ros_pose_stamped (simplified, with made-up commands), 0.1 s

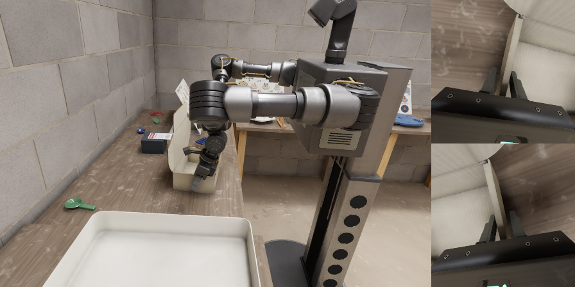R 498 -132 32, 37 -3 -93, -6 -100 0, 28. L 510 102 32, 36 -2 -93, -6 -100 0, 28. Base. Camera 398 924 581, 4 -91 -41, -100 -7 5
right_pose: {position: {x: 0.4982, y: -0.1316, z: 0.0319}, orientation: {x: 0.982, y: -0.029, z: 0.186, w: 0.007}}
right_gripper: {position: 0.0283}
left_pose: {position: {x: 0.5097, y: 0.1020, z: 0.0321}, orientation: {x: 0.982, y: -0.027, z: 0.185, w: 0.006}}
left_gripper: {position: 0.0281}
base: {forward: 0.0000, left: 0.0000, turn_left: 0.000}

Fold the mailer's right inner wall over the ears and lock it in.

right_pose: {position: {x: 0.4779, y: -0.1335, z: 0.0888}, orientation: {x: 0.980, y: -0.007, z: 0.199, w: 0.006}}
right_gripper: {position: 0.0683}
left_pose: {position: {x: 0.4897, y: 0.1071, z: 0.0885}, orientation: {x: 0.980, y: -0.021, z: 0.199, w: 0.001}}
left_gripper: {position: 0.0681}
base: {forward: 0.0001, left: 0.0000, turn_left: -0.001}
